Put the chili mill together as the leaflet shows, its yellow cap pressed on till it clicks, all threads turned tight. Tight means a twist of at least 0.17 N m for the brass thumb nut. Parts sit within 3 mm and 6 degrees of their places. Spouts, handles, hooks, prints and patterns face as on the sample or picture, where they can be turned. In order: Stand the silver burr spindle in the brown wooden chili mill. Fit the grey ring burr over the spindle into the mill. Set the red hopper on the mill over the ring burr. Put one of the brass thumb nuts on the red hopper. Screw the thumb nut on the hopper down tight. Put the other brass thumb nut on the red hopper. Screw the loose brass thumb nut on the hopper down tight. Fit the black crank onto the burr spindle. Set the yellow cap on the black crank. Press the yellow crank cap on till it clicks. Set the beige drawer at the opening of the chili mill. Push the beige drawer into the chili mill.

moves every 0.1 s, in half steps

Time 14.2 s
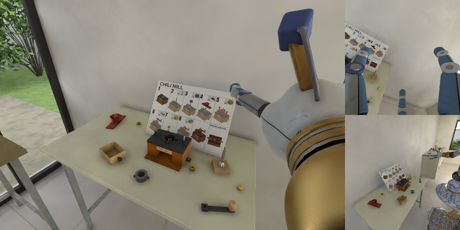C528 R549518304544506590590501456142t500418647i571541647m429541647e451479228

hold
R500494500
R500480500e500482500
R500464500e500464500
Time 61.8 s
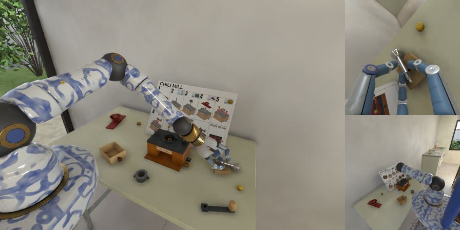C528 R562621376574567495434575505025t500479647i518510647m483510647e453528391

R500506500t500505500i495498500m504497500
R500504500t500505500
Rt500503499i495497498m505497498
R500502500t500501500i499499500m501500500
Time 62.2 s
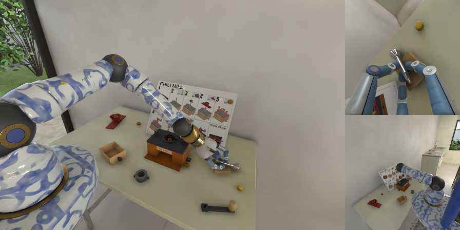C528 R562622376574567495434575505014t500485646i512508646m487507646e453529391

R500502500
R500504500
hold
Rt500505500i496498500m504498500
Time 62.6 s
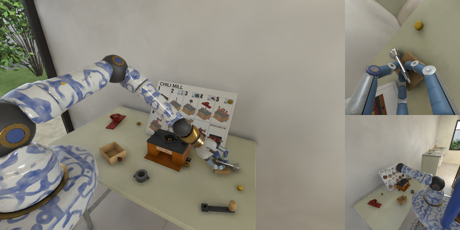C528 R562623376574567495434575505013t500485647i513507646m487507646e453529391

hold
Rt500503500i495498500m504498500
Rt500503498i497499498m503499498
Rt500507496i492496495m508496495
Rt500511494i488493492m513493492
Rt500512494i486493492m513493492
Ri487493492
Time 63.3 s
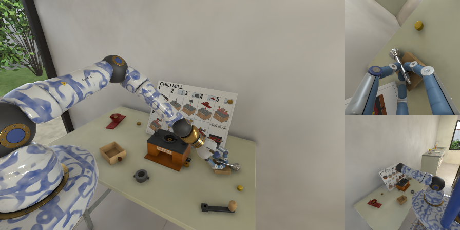C528 R562623376574567495434575505007t500488646i510505646m490505646e453530391

hold
Rt500510495
hold
R500500500500500502500
R502496500501500508500
R506492499502500516500
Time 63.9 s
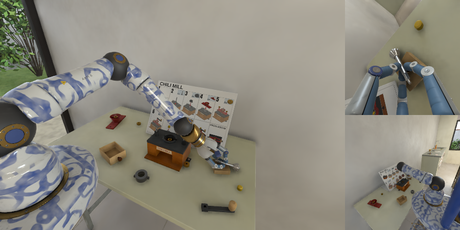C528 R562622376572569495431572506007t500488646i510506646m490506646e455527389

R510490497501500522500
R512488498501500524500
R514486500501500526500
R516484500503498527500
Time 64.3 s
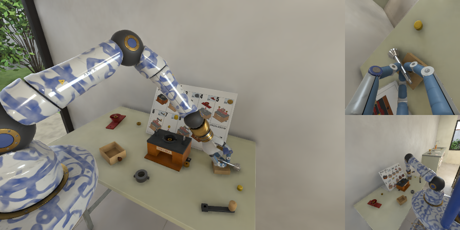C528 R564620376559581495419559507007t500489646i510506646m490506646e471510371

R520482501503498527500
R520486501503500527500
R520486499502500529500
R520488499502498529500
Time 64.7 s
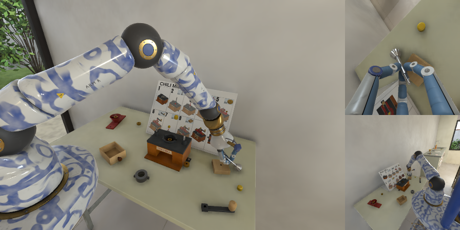C528 R568616376542591496410542507007t500489646i510506646m490506646e486507348

R524486499503498527500
R524486499503500523500
R524486499501500520500
R524486499502500516500
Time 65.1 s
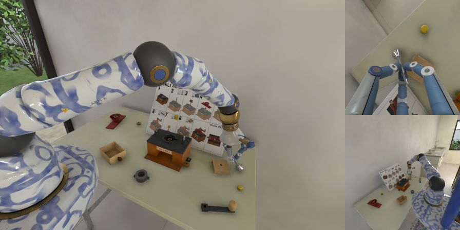C528 R573613376526597498404526507006t500489646i510505646m490505646e493515340

R524484499502500512500
R518480498501500508500i488492492m513492492
R510476499499500504500
R502470500499500504500
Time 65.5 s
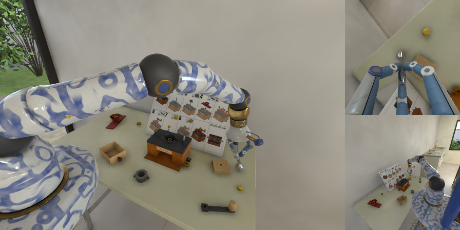C528 R576609375520598498402520507006t500489646i509505645m490505646e496521339

R500468500501500504500
R500472500501500504500
R498476500499500504500
R498482502499500504500
